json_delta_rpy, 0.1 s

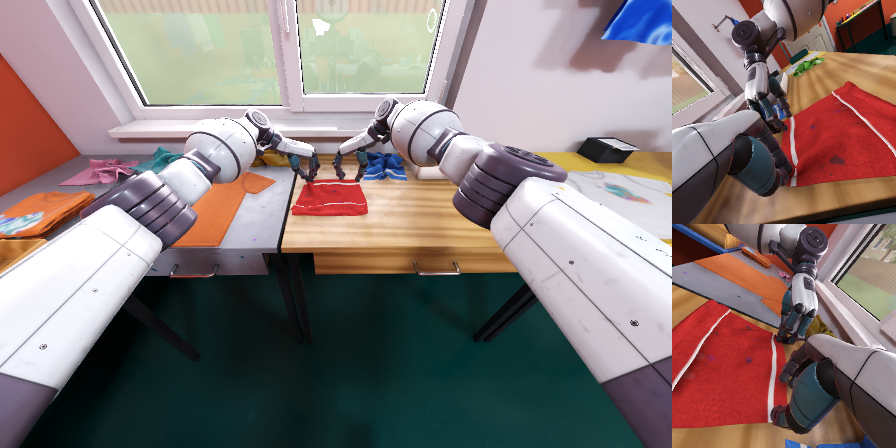R 1021 -51 788, 0 3 -100, 30 95 3, 40, tips 21 28 153, 30 88 154, 6 88 155. L 1017 100 782, 6 -21 -98, -23 95 -22, 0, tips 15 -50 151, 27 -59 154, 5 -61 153. Base. Head 0 42. Camera 266 0 1221, 74 0 -67, 0 -100 0

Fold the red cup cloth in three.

{"right": {"position": {"x": 0.4, "y": 1.2, "z": -0.4}, "rotation": {"roll": 0.0, "pitch": 0.0, "yaw": -0.1}}, "left": {"position": {"x": 0.4, "y": 0.3, "z": 0.2}, "rotation": {"roll": -0.8, "pitch": -0.2, "yaw": 0.0}}}
